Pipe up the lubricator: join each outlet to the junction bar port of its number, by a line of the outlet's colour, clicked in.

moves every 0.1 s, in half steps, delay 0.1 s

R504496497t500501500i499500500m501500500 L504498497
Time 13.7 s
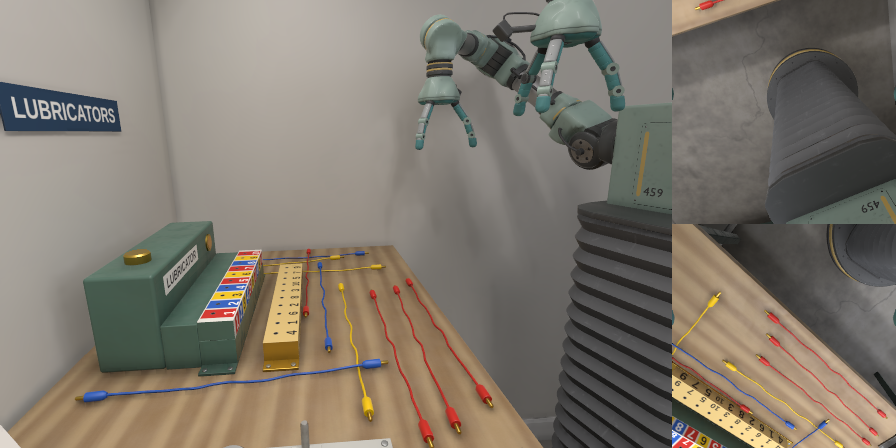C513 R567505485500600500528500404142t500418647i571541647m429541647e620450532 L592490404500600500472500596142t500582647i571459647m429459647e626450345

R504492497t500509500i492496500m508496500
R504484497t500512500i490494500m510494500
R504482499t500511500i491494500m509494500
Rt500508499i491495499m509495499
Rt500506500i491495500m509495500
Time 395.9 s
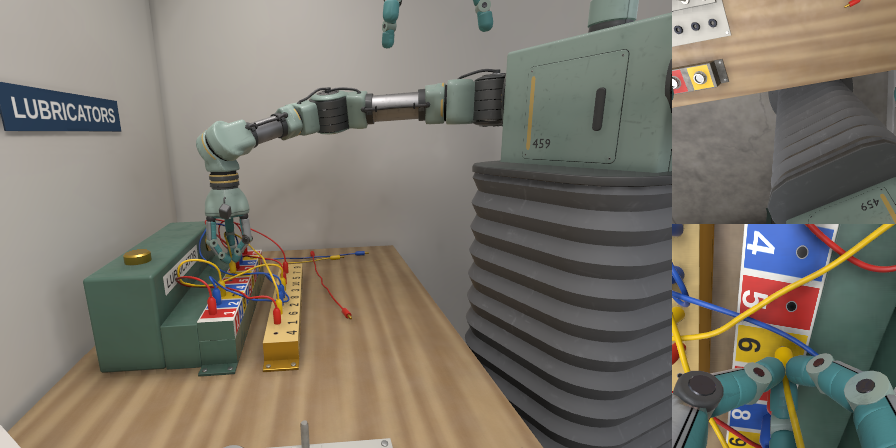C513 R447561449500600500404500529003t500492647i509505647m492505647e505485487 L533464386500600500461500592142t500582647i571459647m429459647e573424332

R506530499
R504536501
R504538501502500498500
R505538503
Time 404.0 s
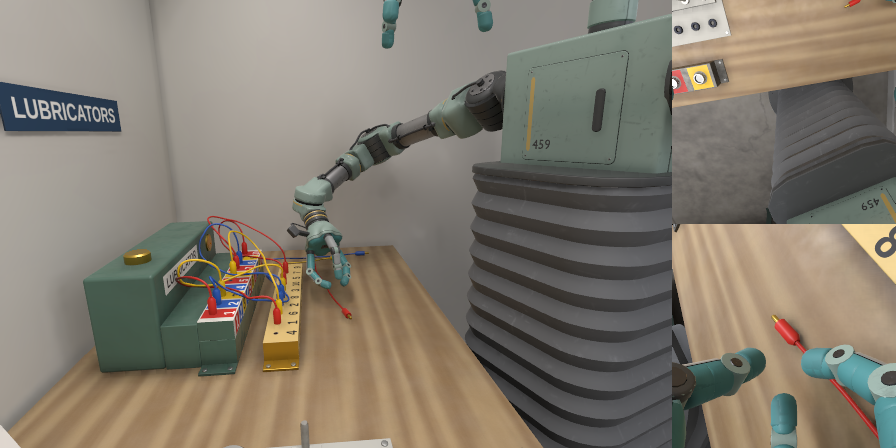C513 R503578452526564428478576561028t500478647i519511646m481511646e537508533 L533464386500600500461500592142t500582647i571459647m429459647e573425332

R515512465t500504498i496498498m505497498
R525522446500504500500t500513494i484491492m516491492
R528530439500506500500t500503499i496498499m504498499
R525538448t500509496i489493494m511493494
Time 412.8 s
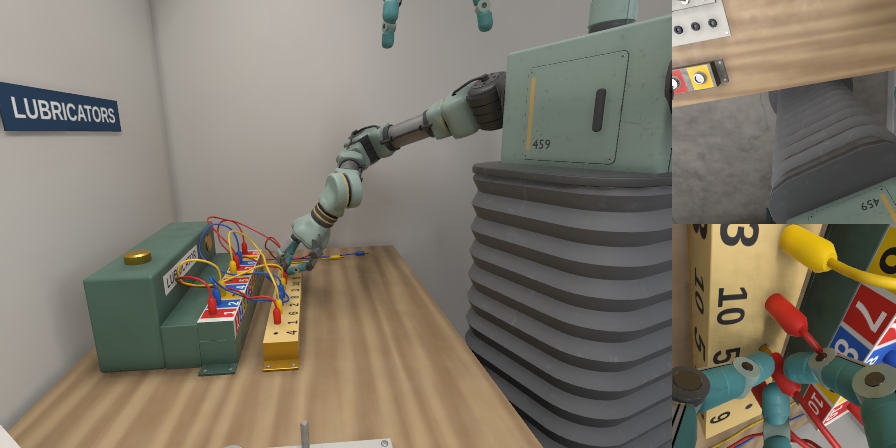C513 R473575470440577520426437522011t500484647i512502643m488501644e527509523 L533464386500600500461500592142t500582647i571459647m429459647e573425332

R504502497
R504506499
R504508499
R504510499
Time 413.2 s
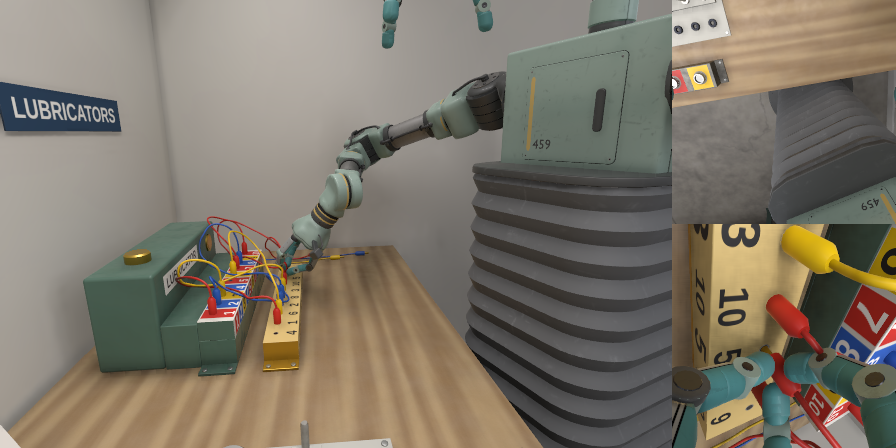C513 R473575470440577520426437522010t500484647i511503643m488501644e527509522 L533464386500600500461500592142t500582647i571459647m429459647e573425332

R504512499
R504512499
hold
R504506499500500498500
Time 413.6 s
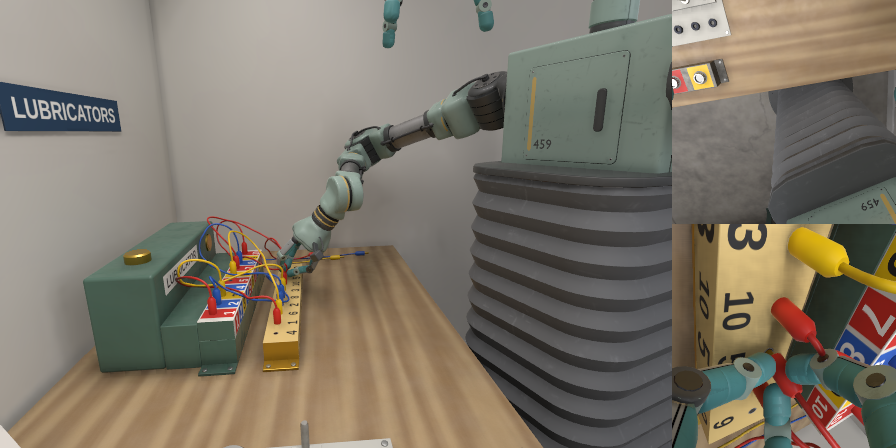C513 R473576470440577520426436522010t500485647i511504644m488502644e527510522 L533464386500600500461500592142t500582647i571459647m429459647e573425332

hold
hold
hold
R502500500499500494500t500494499i507507503m493508503
R502496500498500486500t500493500i508509504m492510504
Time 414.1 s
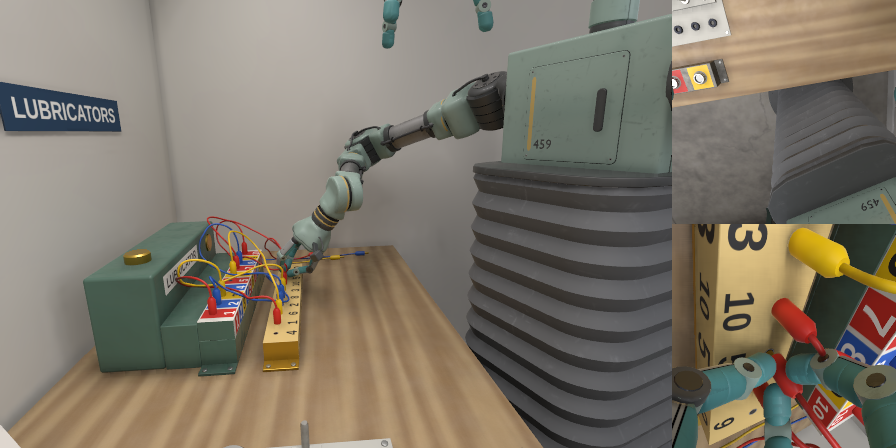C513 R473576470440577519426437522010t500485647i511504644m488502644e527510522 L533464386500600500461500592142t500582647i571459647m429459647e573425332

R500494502495500477500t500494500i509508504m492511504
R498490502491500467500t500499500i507505502m496505501
R496488503488500457500m501500500
R494486501485502452500i503502501m502498499
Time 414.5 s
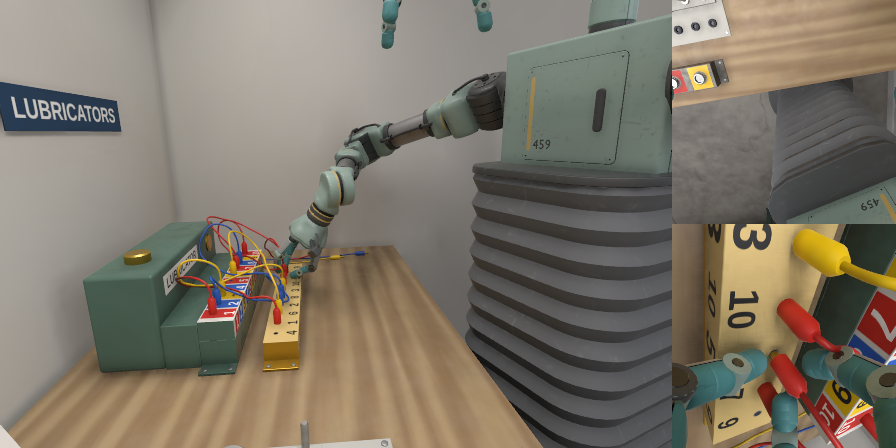C513 R474576470449584517419446524028t500479647i519512647m481512647e527507523 L533464386500600500461500592142t500582647i571459647m429459647e573425332

R492482501484502448500i501500501
R490482501482502444500
R488478502482500444500i499499500
R488476502482500446500i499499500
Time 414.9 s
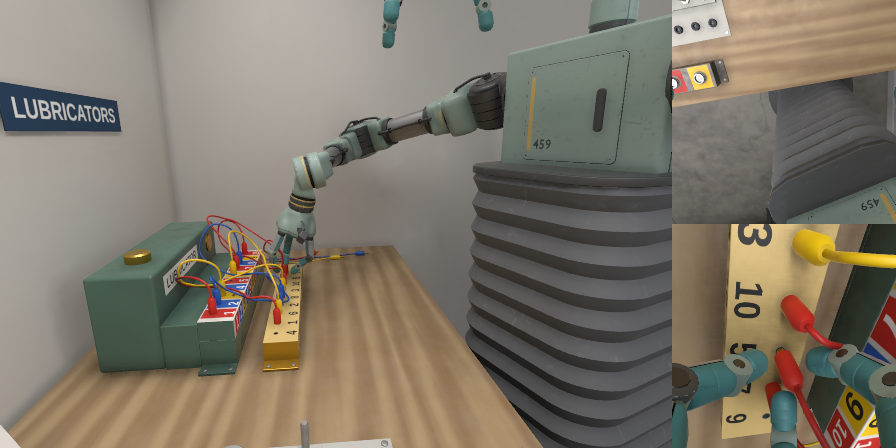C513 R473575470476597509408474529027t500480647i520513648m483510646e525503522 L533464386500600500461500592142t500582647i571459647m429459647e573425332

R492478501487500464500i499499499
R496484499493500481500i499499499
Ri499499499m500503501
Ri499499500
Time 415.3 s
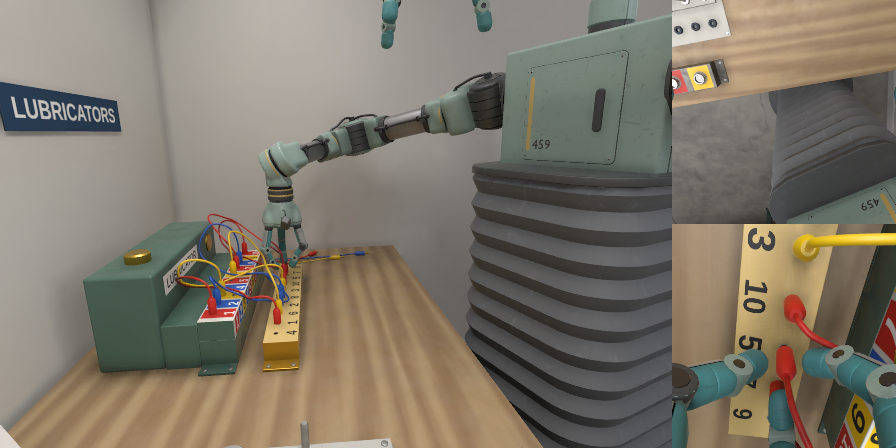C513 R472572470500600499405500530024t500480647i518511647m483508646e522501519 L533464386500600500461500592142t500582647i571459647m429459647e573425332

Ri499499500
Rt500504500i496498500m504499500
R502498500t500505500i495497500m505498500
R500498500t500505500m505498500
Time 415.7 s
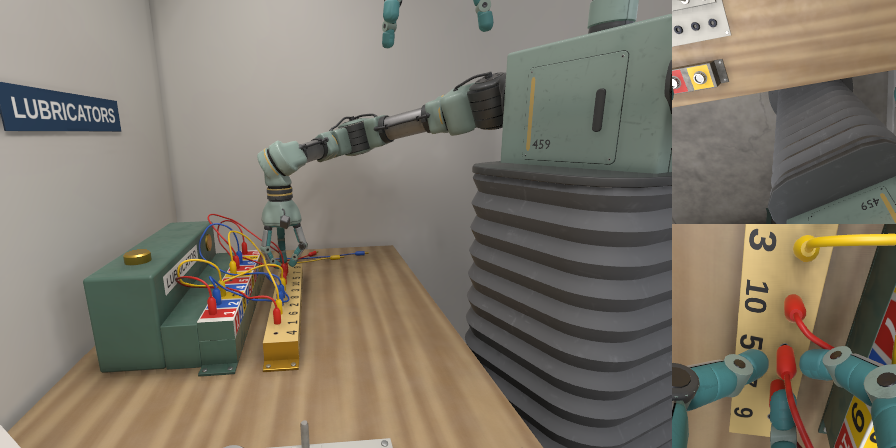C513 R472572470500600500405500530020t500482647i516510647m485509647e522501519 L533464386500600500461500592142t500582647i571459647m429459647e573425332

Rt500505500i495497500m505497500
Rt500505500i495497500m505497500
Rt500505500i495497500m505497500
Rt500505500i495497500m505497500
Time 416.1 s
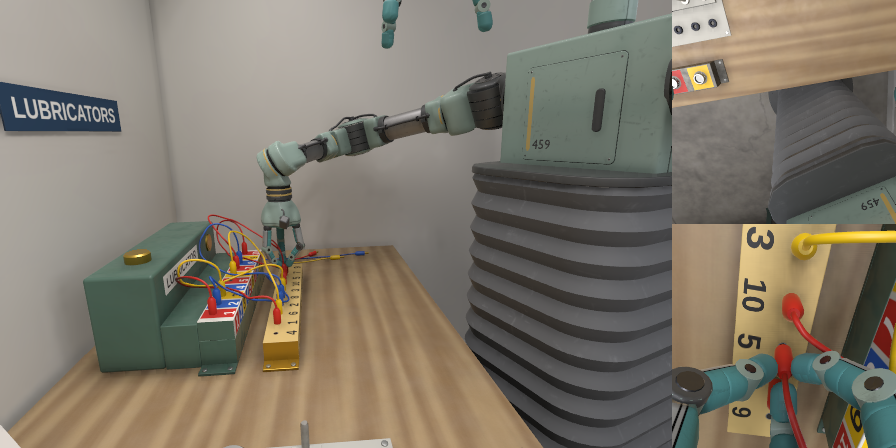C513 R472572470500600500405500530008t500488647i510506647m490505647e522501519 L533464386500600500461500592142t500582647i571459647m429459647e573425332

Rt500503500i499499499m501500499
Rt500505497i492495495m508495495
R506500497t500507496i490494494m510494494
R505502495
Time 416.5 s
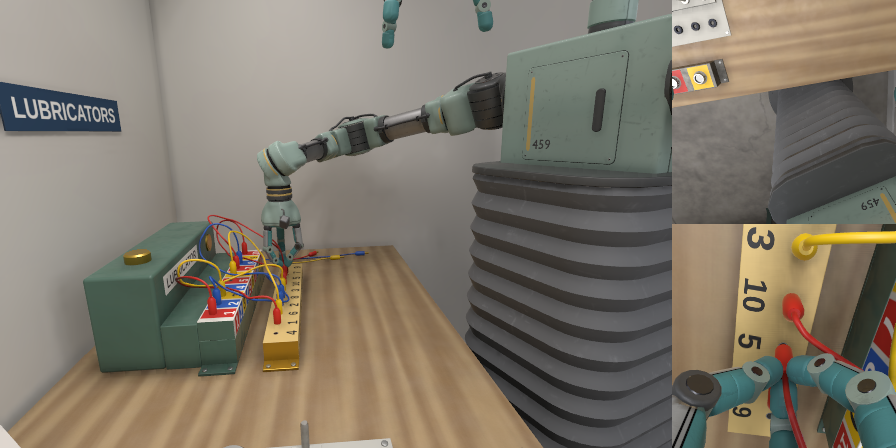C513 R472572470500600500405500530003t500491646i509505647m492504647e522501519 L533464386500600500461500592142t500582647i571459647m429459647e573425332

R507508495i491495496
R505516495
R506524497
R504530499
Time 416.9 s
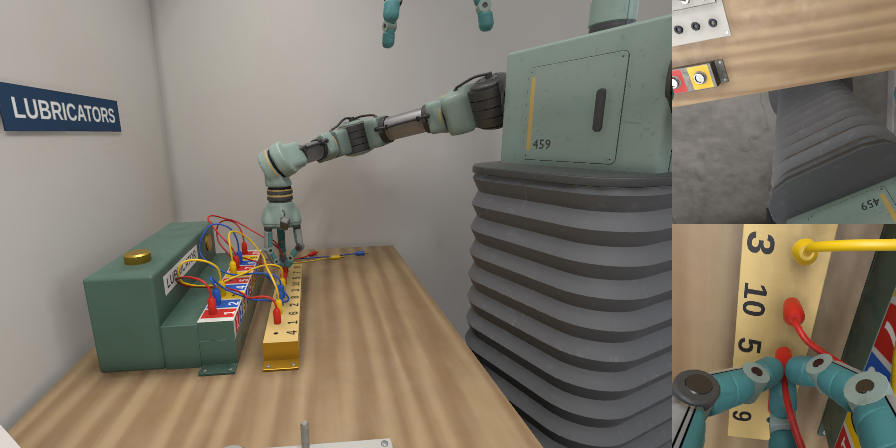C513 R472573470499600499405499530003t500491646i508505647m492504646e522501519 L534464386500600500461500592142t500582647i571459647m429459647e573425332

R506534501
R506536501
R504530499
hold
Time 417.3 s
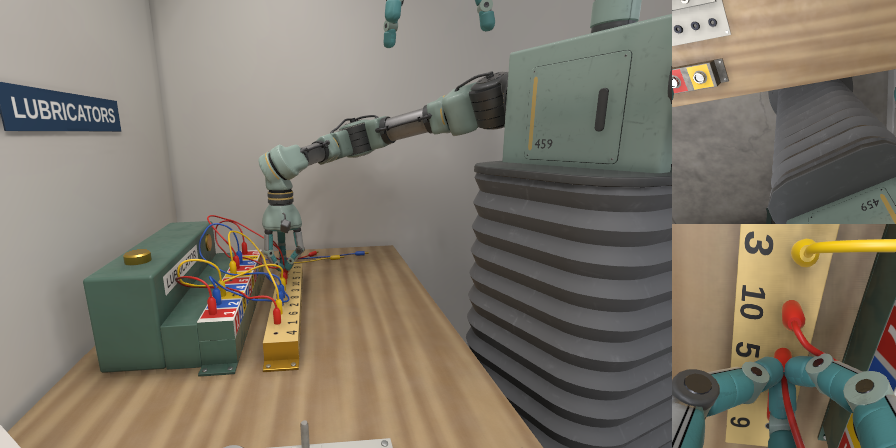C513 R472574470499600499405499530003t500490646i508505647m492504646e522502518 L534464386500600500461500592142t500582647i571459647m429459647e573425332

R504518499
R506506501
R506498501
R506494501
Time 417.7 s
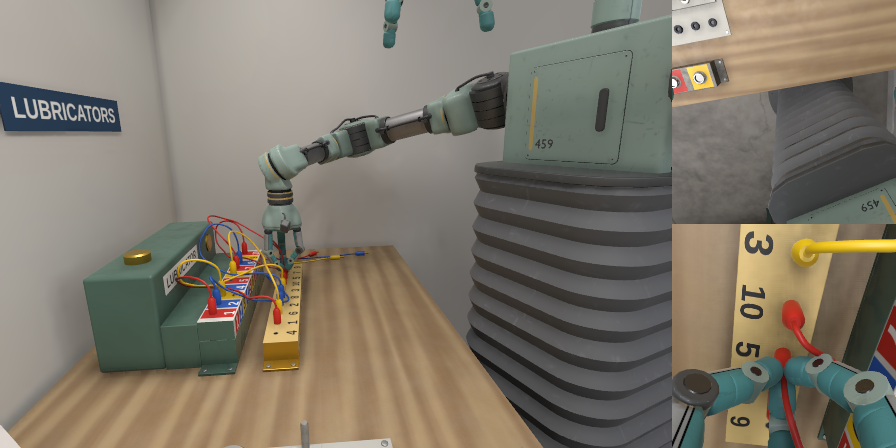C513 R472574470499600500405500530003t500490646i508505647m492503646e522502518 L533464386500600500461500592142t500582647i571459647m429459647e573425332

R506494499
R506494499
hold
hold
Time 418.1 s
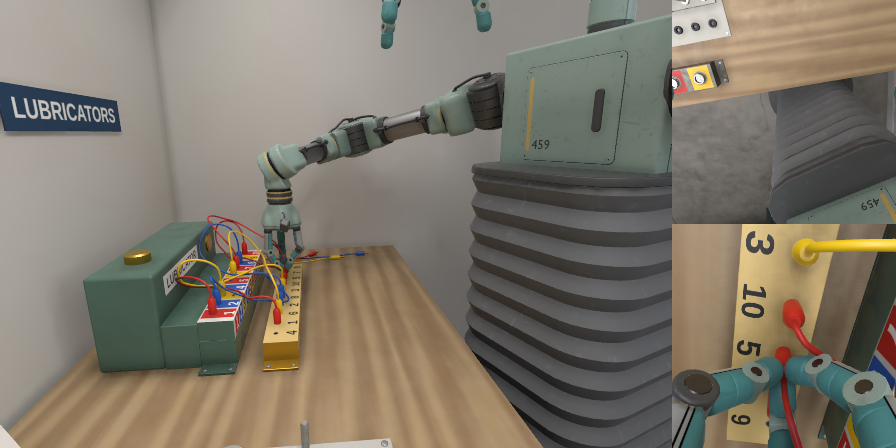C513 R472574470500600500405500530003t500491646i508505647m492504647e522502519 L533464386500600500461500592142t500582647i571459647m429459647e573425332

hold
Rm509496496
Rt500501499i496498497m504498497
Rt500493500i504502499m496503499
Rt500488500i510506499m490507499
Rt500488501i511506500m489507500
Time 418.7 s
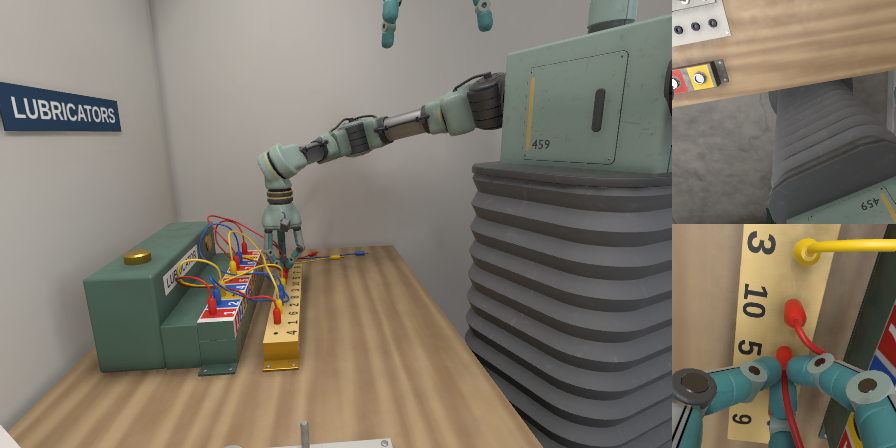C513 R472574470500600500405500530011t500485646i511507646m489506646e522502519 L533464386500600500461500592142t500582647i571459647m429459647e573425332

Ri510506500
Ri507504500m494503501
Ri505503500m495503501
hold
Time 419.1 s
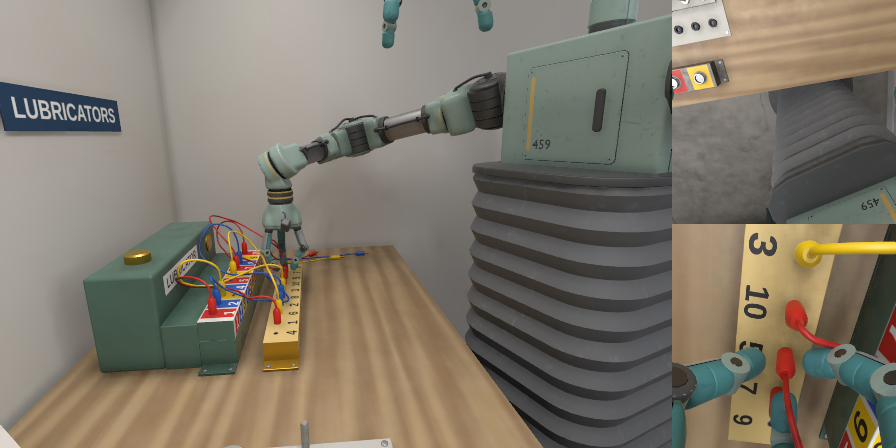C513 R472574470500600500405500530028t500478647i520511646m482510646e522502519 L533464386500600500461500592142t500582647i571459647m429459647e573425332

R502494500
R502490500i501501501
R506474501m497502501
R515456504500496498500i500500501
R536436511499488492500i499500501
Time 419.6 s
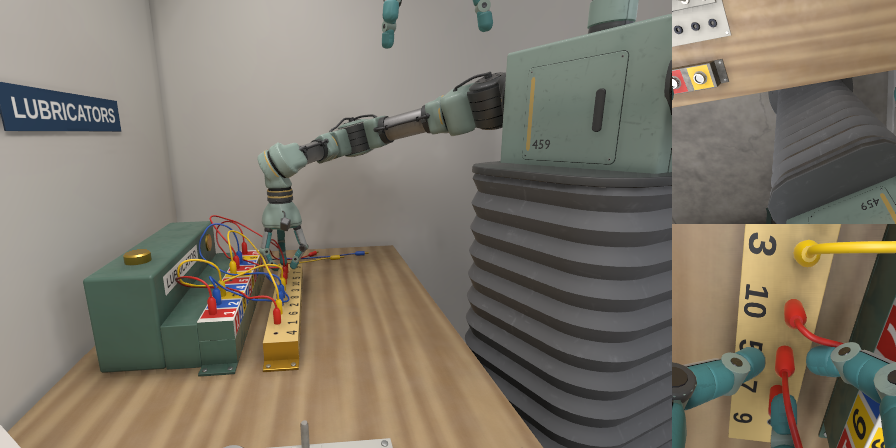C513 R472572470500600500405500530031t500478647i522513647m480512646e522500519 L533464386500600500461500592142t500582647i571459647m429459647e573425332

R557426520498478484500i498498500
R585426532497466478500i497498500m501499500
R598432547496456472500m502499500
R583448571498450470500
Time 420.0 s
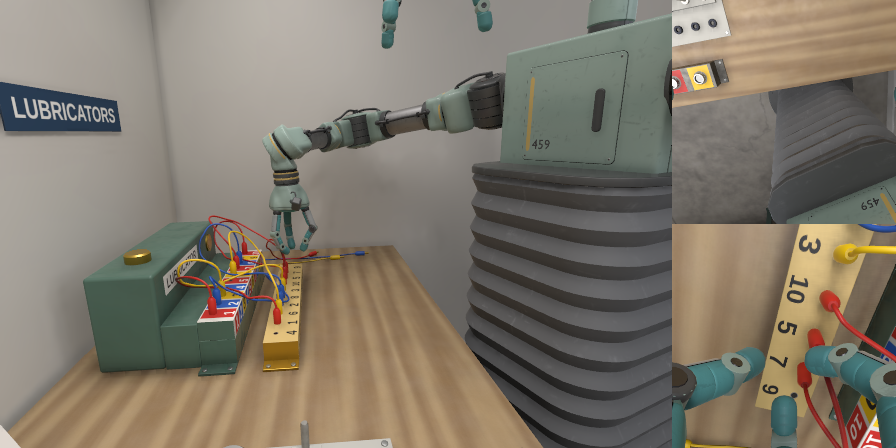C513 R480562472507600499402507520031t500477647i520512647m479512647e525496524 L533464386500600500461500592142t500582647i571459647m429459647e573425332

R554462593500446470500
R516478609502446469500
R486490611506446471500
R465500606508446471500
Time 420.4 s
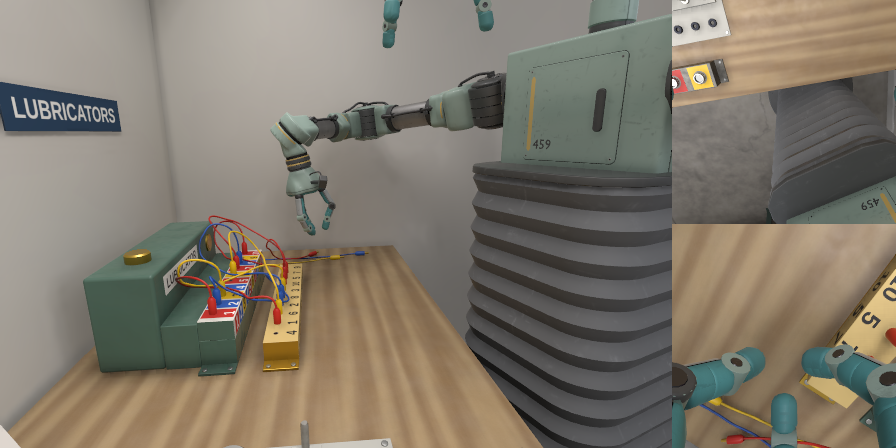C513 R492554486523597502403523490029t500477647i519511647m481511647e531491531 L533464386500600500461500592142t500582647i571459647m429459647e573425332

R454506602512446470500
R451510596514448470500
R451514594518450469500
R453524592520452471500
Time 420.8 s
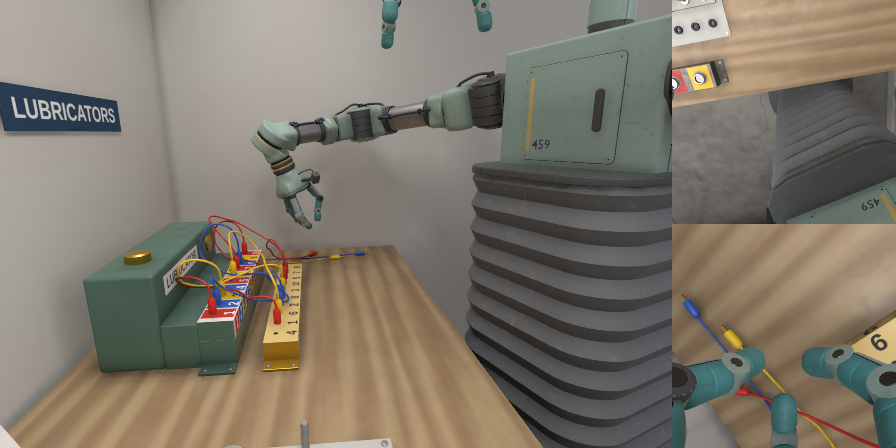C513 R484556507539590518419543460029t500477647i519511647m481511647e525493524 L533464386500600500461500592142t500582647i571459647m429459647e573425332

R457532591524452470500e448532421
R462548588528454472500e453548416
R471560581530456471500
R487576563529462476500
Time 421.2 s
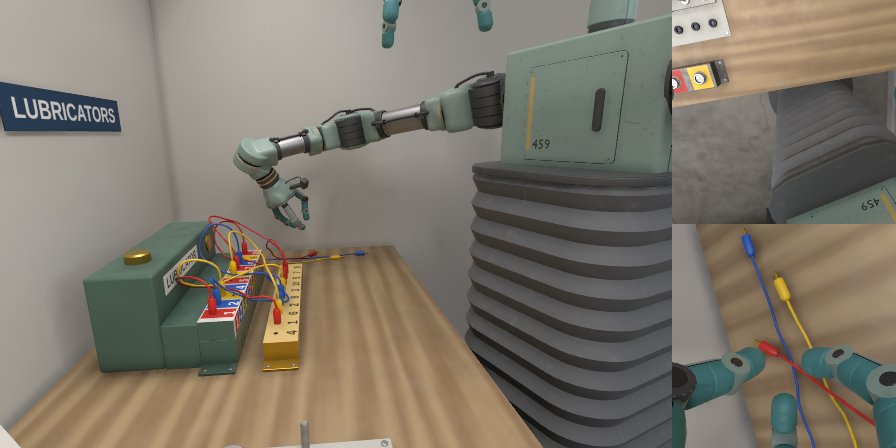C513 R477562523547579540441562448029t500477647i519511647m481511647e517500512 L533464386500600500461500592142t500582647i571459647m429459647e573425331

R500582544527468480500
R510576527520476487500
R512560516513484492500
R511534508
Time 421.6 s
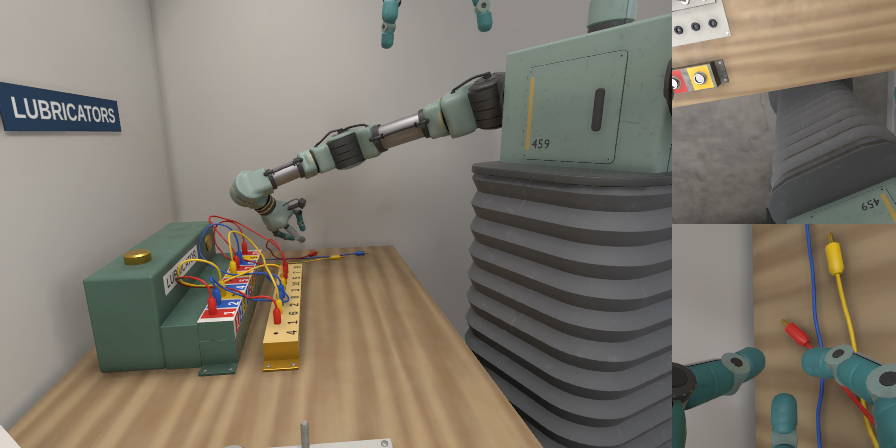C513 R476573531548567557458575448029t500477647i519511647m481511647e515510504 L533464386500600500461500592142t500582647i571459647m429459647e573425331

R508514503
hold
hold
hold
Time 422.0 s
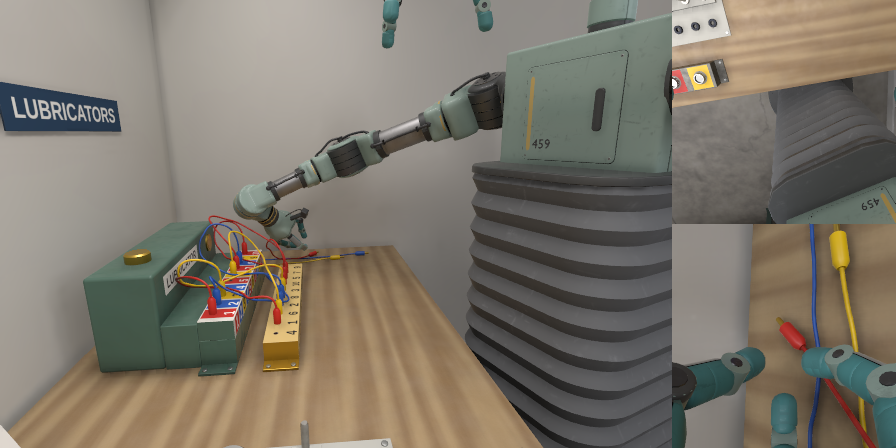C513 R477578533547565560461576448029t500477647i519511647m481511647e515513502 L533464386500600500461500592142t500582647i571459647m429459647e573425331

hold
hold
hold
R508494497
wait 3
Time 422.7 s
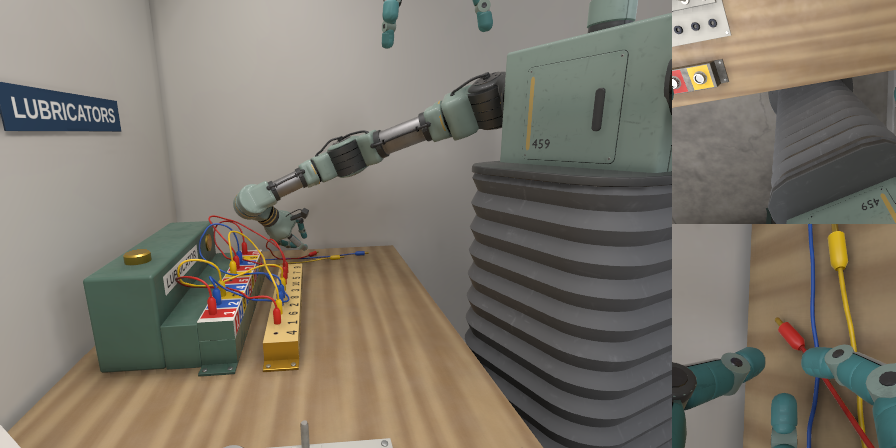C513 R477578533547565560461576448029t500477647i519511647m481511647e515513502 L533464386500600500461500592142t500582647i571459647m429459647e573425331

hold
R516500510502502500500t500504498i496498498m504498498
R524508523502504500500t500510496i488493494m512493494
R536520537502508502500t500504499i495497498m505497498
R538530541502508502500t500509496i488493494m511493494
R535536535500508502500t500496502i505503503m495503503
